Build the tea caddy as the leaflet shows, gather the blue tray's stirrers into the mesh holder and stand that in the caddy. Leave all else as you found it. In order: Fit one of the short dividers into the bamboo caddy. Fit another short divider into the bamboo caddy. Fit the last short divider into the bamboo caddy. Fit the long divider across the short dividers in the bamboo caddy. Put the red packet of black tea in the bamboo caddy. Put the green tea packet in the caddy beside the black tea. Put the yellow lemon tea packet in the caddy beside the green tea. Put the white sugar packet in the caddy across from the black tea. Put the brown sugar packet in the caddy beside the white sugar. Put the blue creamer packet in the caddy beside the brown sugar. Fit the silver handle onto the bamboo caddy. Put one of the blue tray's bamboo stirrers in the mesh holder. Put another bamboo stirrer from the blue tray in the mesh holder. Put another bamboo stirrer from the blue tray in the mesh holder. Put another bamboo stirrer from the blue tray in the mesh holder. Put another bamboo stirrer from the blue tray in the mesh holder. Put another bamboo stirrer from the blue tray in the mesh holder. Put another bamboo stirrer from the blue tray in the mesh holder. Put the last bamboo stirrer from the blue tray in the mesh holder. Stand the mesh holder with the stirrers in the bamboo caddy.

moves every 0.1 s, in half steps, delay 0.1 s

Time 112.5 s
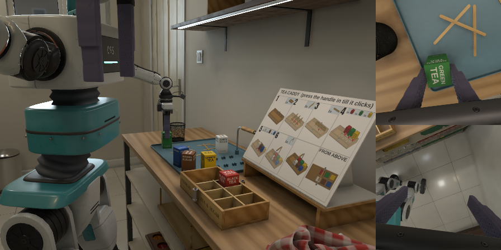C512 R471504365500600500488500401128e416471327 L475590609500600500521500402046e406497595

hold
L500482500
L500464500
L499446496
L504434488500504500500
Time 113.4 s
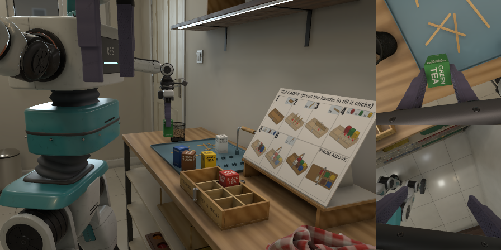C512 R471504365500600500488500401128e416471327 L479573600500600500512500401046e404497594

L537476404500526500500
L539478403498524501500
L539482403498524501500e569500514
L539484403500526500500e579502510
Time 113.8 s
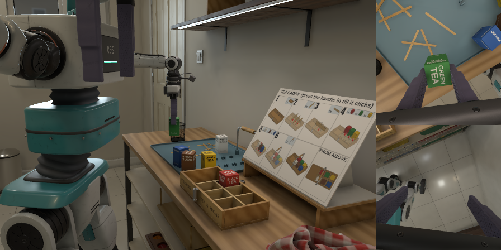C512 R471504365500600500488500401128e416471327 L488566579500600500493500400046e415495597

L540486401499526498500e585500506
L540486401497524499500
L540488401498524501500
L540488401498524501500
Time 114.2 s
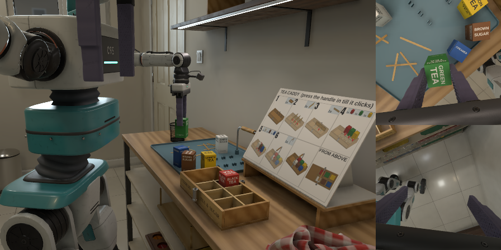C512 R471504365500600500488500401128e416471327 L497563554500600500471500404046e440494598

L541490403499524498500
L541490403499526498500
L540492401498526501500
L540494401498524501500e603488446
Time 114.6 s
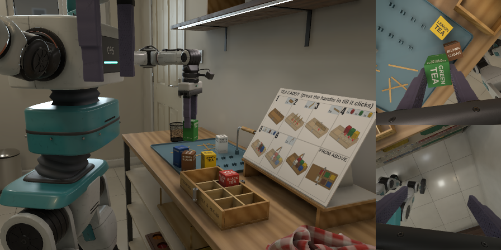C512 R471504365500600500488500401128e416471327 L507560532500600501453500412046e465493591

L541494403499524498500e594486443
L541492403499524498500e588488434
L542494400499526498500e585492425
L542496400499526498500e575494424
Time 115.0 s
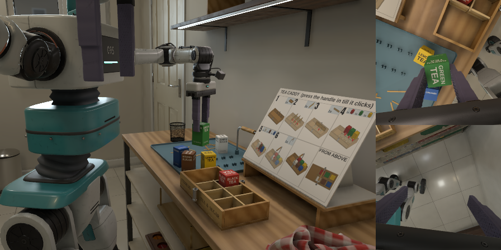C512 R471504365500600500488500401128e416471327 L515559513499600501439500420046e481491580

L543498402499524498500e567496417
L541500403499524498500e559500415
L541500403499526498500e551500414
L544502404497526499500e545502408
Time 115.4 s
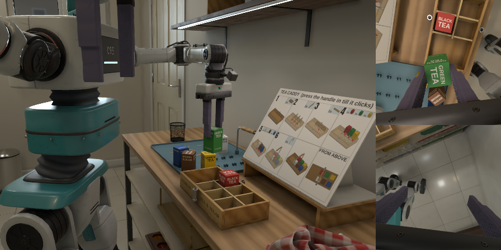C512 R471504365500600500488500401128e416471327 L525559488500600501423500436046e500490555

L544506404500524500500e539506403
L544510404499524498500e530506404
L543520409499524498500e520508407
L539528421499522498500
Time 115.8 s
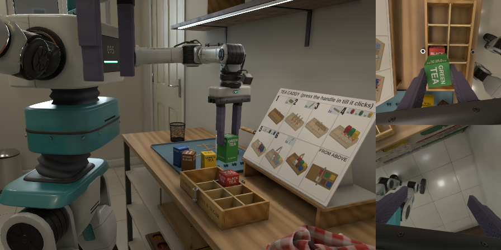C512 R471504365500600500488500401128e416471327 L534560469499600500414499450046e506491538

L527530446499518498500
L516532473499512498500
L508522490
hold
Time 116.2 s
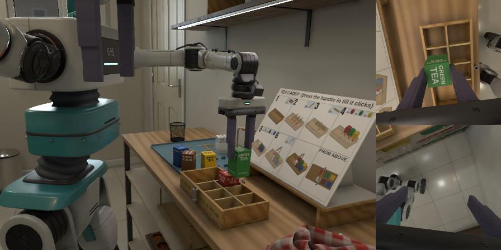C512 R471504365500600500488500401128e416471328 L539567456499600501408499462046e508495524

L501500502499500498500
hold
L500502500
L500524500
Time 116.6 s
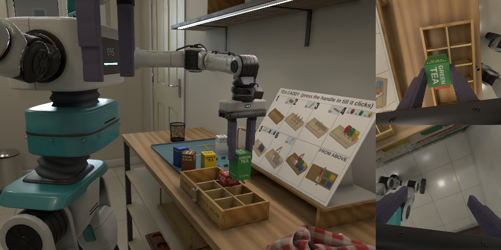C512 R471504365500600500488500401128e416471328 L540568456500600500407500462046e508495524

L498546501
L501546502
L500540500
L500540500
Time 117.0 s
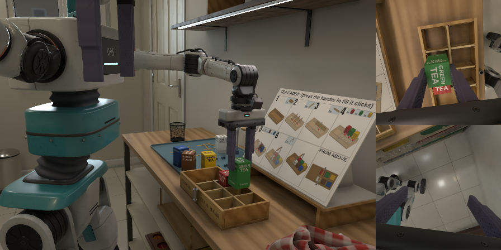C512 R471504365500600500488500401128e416471328 L540575456500600500407500462046e508499524

L500542500
L500542500e498516494
L500542500e496514498
L500532500499500498500
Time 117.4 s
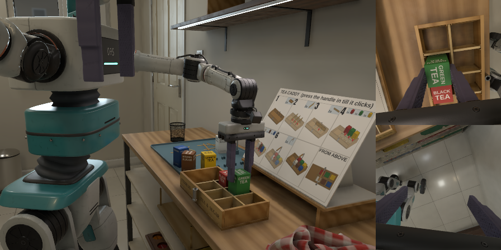C512 R472504365500600500488500401128e416471327 L540585456500600500407500462046e508504523

L500522500
L501510502
hold
L500502500
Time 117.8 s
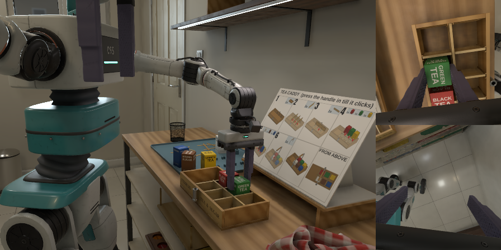C512 R471504365500600500488500401128e416471327 L540589456500600500407500462046e507506522

hold
L500502500500500500509
hold
L500500500
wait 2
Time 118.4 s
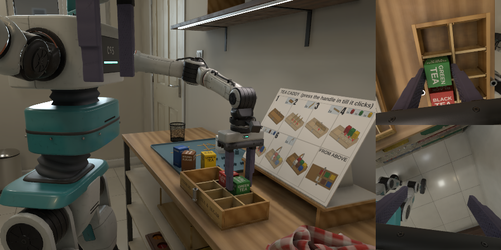C512 R471504365500600500488500401128e416471327 L540590456500600500407500462055e507506522

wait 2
L500482500
L501462502500500500513
L499444506
L497434514500502500500
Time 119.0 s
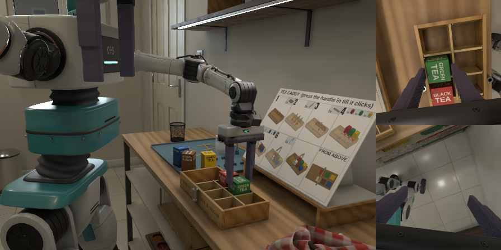C512 R471504365500600500488500401128e416471327 L540584456500600500407500462055e508504523

L490436543
L482446574500504500500e492464582
L480464593500504500500e484474595
L476480602501504502500e476484595
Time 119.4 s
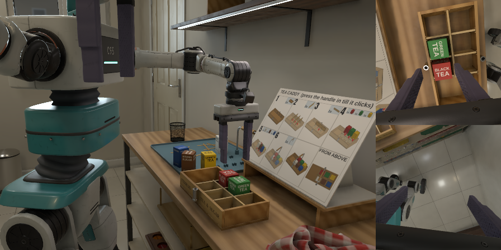C512 R471504365500600500488500401128e416471327 L537571468501600499407501464068e507497535

L475490603501504502500e467490596
L473494604501504502500e461494593
L473500604501504502500e454498590
L473504604501504502500e448500585
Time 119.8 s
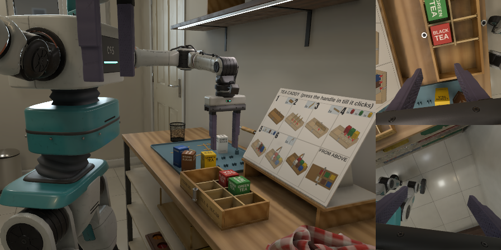C512 R471504365500600500488500401128e416471327 L531568491501600499406501467068e500494557

L472510603501504502500e442502579
L471516601501504502500e435502576
L471528594
L476538580501502502500
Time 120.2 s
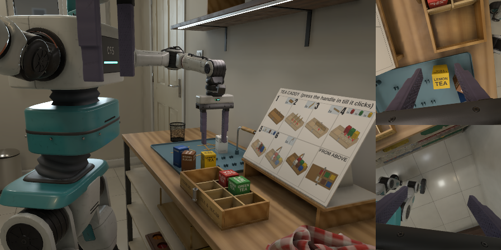C512 R471504365500600500488500401128e416471327 L525571514501600499405501470068e486494575

L485542553
L492538524503502501500
L497522507
hold
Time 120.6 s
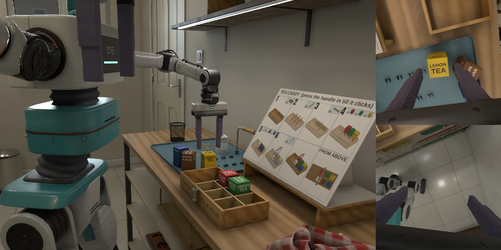C512 R471504365500600500488500401128e416471327 L522580524500600500404500471068e478497583

L502500499500500500500
hold
L500502500
L500514500500502500500
L499530503500504500500
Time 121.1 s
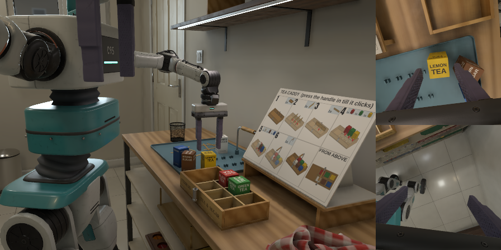C512 R471504365500600500488500401128e416471327 L522581524500600500404500472068e478498583

L499536503500504500500
L500534500
L500528500
L500524500
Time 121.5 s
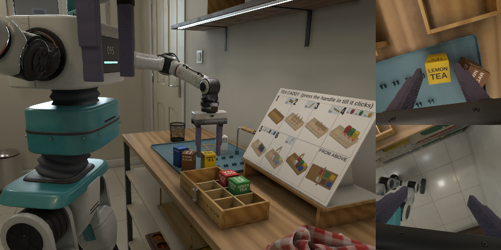C512 R471504365500600500488500401128e416471327 L522588524500600500403500474068e479500582

hold
L500504500
hold
L500500500500500500476
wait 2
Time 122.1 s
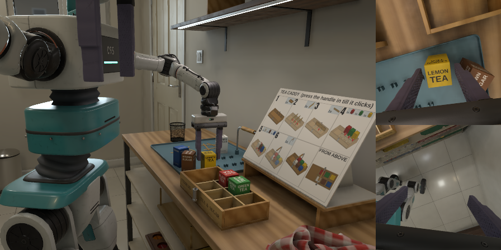C512 R471504365500600500488500401128e416471327 L522590524500600500404500474068e479501582

hold
hold
hold
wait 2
L500484500
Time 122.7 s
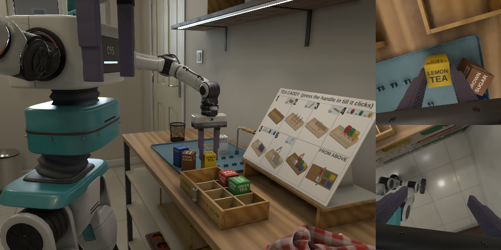C512 R471504365500600500488500401128e416471327 L522590524500600500404500474046e479501582

L500466500
L500448500
L503438493
L507436467500498500500e518476488
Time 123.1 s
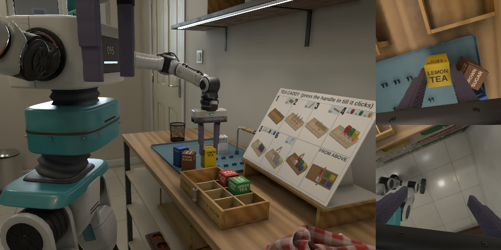C512 R471504365500600500488500401128e416471327 L522584524500600500404500474046e478499582

L512440439500496500500e543476464
L518456421e557482448
L521470412500496500500
L522478406500496500500
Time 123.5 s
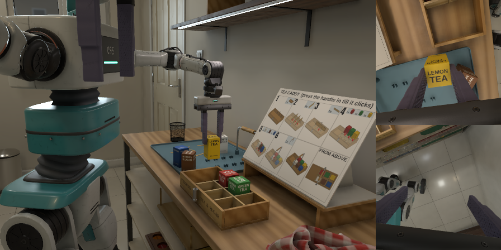C512 R471504365500600500488500401128e416471327 L525571512500600500404500472046e486495576

L524482405500496500500
L525484404
L525486404498496501500e545490415
L526486406
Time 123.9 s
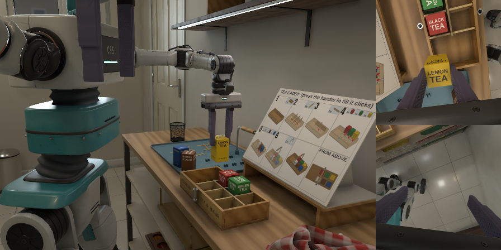C512 R471504365500600500488500401128e416471327 L531566488500600501405500469046e501493554

L526486406499496498500
L528486405
L529488406499496498500
L530490408
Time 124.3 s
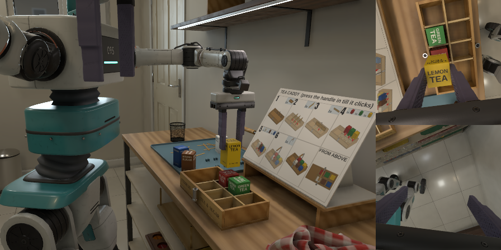C512 R471504365500600500488500401128e416471327 L536564470500600500406500466046e506492538

L532492407499496498500
L531502410499496498500e499496400
L529514421
L522524450499498498500
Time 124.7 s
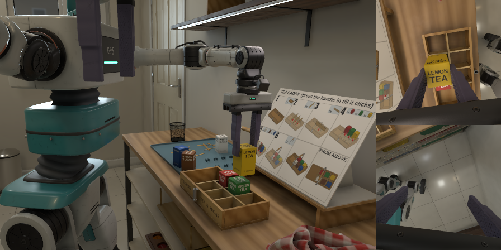C512 R471504365500600500488500401128e416471327 L542563449499600500407499464046e508492515

L511530476
L506520494
hold
L501500502
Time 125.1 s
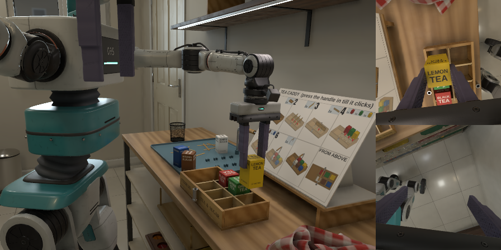C512 R471504365500600500488500401128e416471327 L545567442499600500407499463046e507495506

hold
hold
hold
L500524500
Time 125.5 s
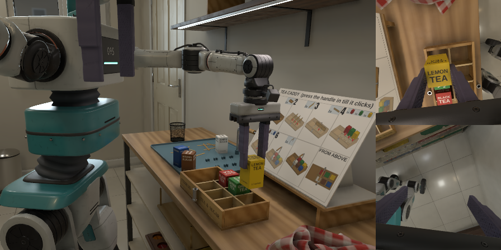C512 R471504365500600500488500401128e416471327 L545568442500600500407500463046e507495506

L500546500
L500548500
L502540499
L499540498
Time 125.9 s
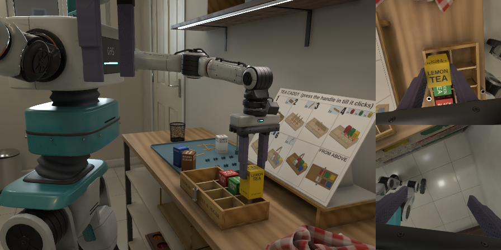C512 R471504365500600500488500401128e416471327 L546577442500600500407500463046e506501505

L500542500
L500544500
L500544500
L500534500
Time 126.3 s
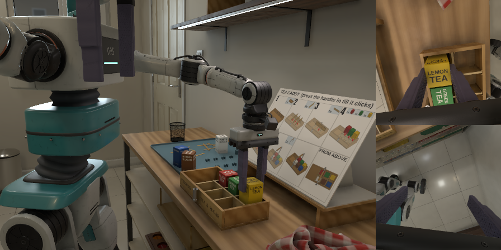C512 R471504365500600500488500401128e416471327 L545586442500600500407500463046e506505504

L500520500
L500508500
hold
L502502499
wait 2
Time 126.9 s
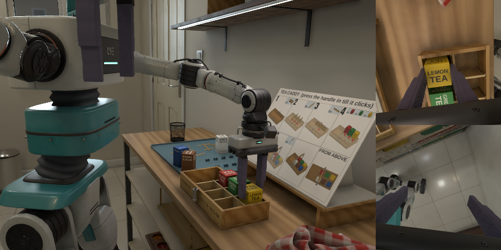C512 R471504365500600500488500401128e416471327 L545589442500600500407500463046e505508503

L500500500500500500509
hold
hold
hold
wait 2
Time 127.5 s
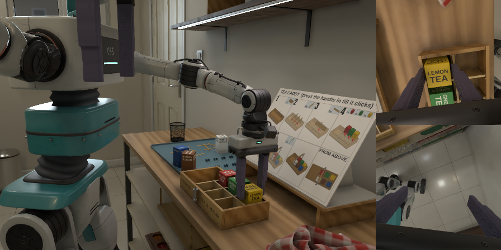C512 R471504365500600500488500401128e416471327 L545590442500600500407500463055e505508503

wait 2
L500482500e502484503
L500464500500500500513e504474507
L501446504e505470516
L498436516e509466528
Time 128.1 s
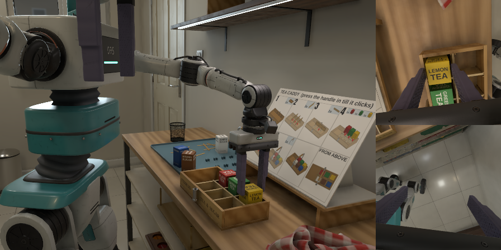C512 R471504365500600500488500401128e416471327 L546585442500600500407500463055e506505504

L495438544500502500500e513464559
L492448575500504500500e512468588
L490460593e507474598
L489472599501504502500e498482599
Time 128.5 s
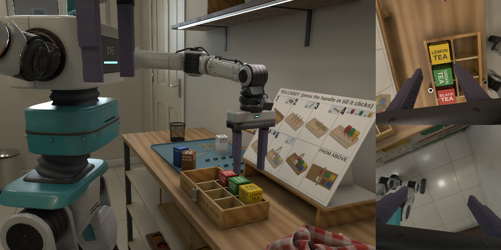C512 R471504365500600500488500401128e416471327 L545572451501600500407501464068e508497517

L490480600e490488598
L492486604501504502500e484492599
L495488604e477494592
L493492603501504502500e472496585
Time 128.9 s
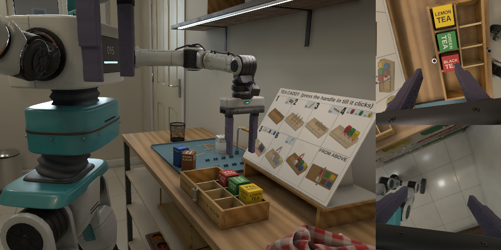C512 R471504365500600500488500401128e416471327 L542567474501600500406501467068e506494540

L493492603501504502500e467494581
L495494604501504502500e460494581
L495496604e457498576
L496498603501502502500e456496567
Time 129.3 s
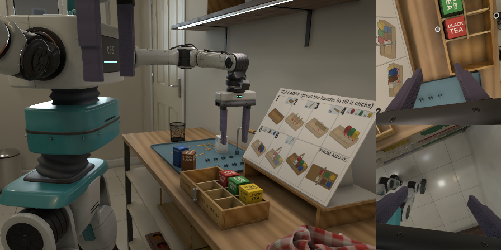C512 R471504365500600500488500401128e416471327 L541565497501600500405500469068e499493559

L498498602501504502500
L498500602500504500500
L497502605500504500500
L499502604
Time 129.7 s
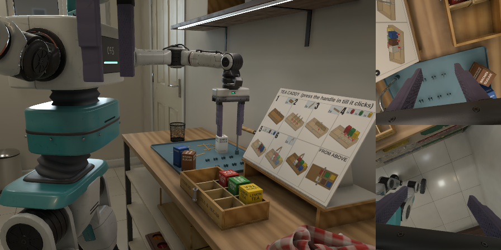C512 R471504365500600500488500401128e416471327 L540565523500600499404500472068e485493577

L501502603503502501500
L502504604503504501500
L502506604500504500500e459500532
L501508603e461498528
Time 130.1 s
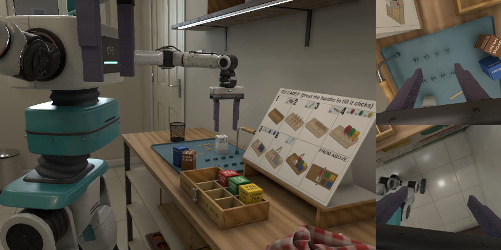C512 R471504365500600500488500401128e416471327 L540566543500600500403500475068e477494583

L502512602500502500500e468502524
L503514603502504499500e473504518
L505516602502504499500e478502514
L506522599502504499500
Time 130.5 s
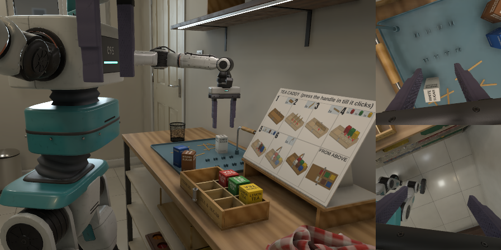C512 R471504365500600500488500401128e416471327 L541568566500600499403500477068e469494589

L506534592
L506542578500502500500
L505542552
L504534524502502499500
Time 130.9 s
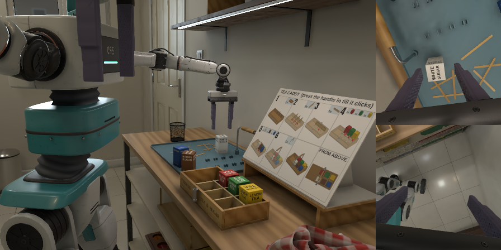C512 R471504365500600500488500401128e416471327 L542576588500600499402499479068e468497589

L501520509
hold
hold
hold
